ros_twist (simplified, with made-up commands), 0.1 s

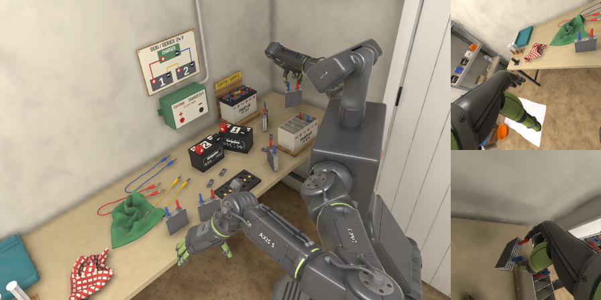R 357 -708 233, -1 0 -100, -84 -54 1, 34, tips 15 13 124, 16 79 125, 6 45 63, -10 43 56, -22 42 51. L 299 398 306, -1 1 -100, -96 -29 1, 96, tips 15 12 123, 21 -106 124, 4 -106 125, -13 -107 122, -28 -104 102. Base. Camera -21 816 1040, 37 -70 -61, -91 -40 -10

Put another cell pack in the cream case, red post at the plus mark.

right_twist: {linear: {x: -0.007, y: 0.028, z: 0.150}, angular: {x: 0.00, y: 0.00, z: 0.33}}
right_gripper: {position: 0.019}
right_thumb: {thumb_x: 0.000, thumb_y: 0.000, thumb_z: 0.000}
right_index: {index_x: 0.000, index_y: 0.000, index_z: 0.000}
right_middle: {middle_x: 0.000, middle_y: 0.000, middle_z: 0.000}
right_ring: {ring_x: 0.000, ring_y: 0.000, ring_z: 0.000}
right_little: {little_x: 0.000, little_y: 0.000, little_z: 0.000}
left_twist: {linear: {x: 0.000, y: 0.000, z: 0.000}, angular: {x: 0.00, y: 0.00, z: 0.00}}
left_gripper: {position: 0.096}
left_thumb: {thumb_x: 0.000, thumb_y: 0.000, thumb_z: 0.000}
left_index: {index_x: 0.000, index_y: 0.000, index_z: 0.000}
left_middle: {middle_x: 0.000, middle_y: 0.000, middle_z: 0.000}
left_ring: {ring_x: 0.000, ring_y: 0.000, ring_z: 0.000}
left_little: {little_x: 0.000, little_y: 0.000, little_z: 0.000}
cmd_vel: {linear: {x: 0.000, y: 0.000}, angular: {z: 0.00}}
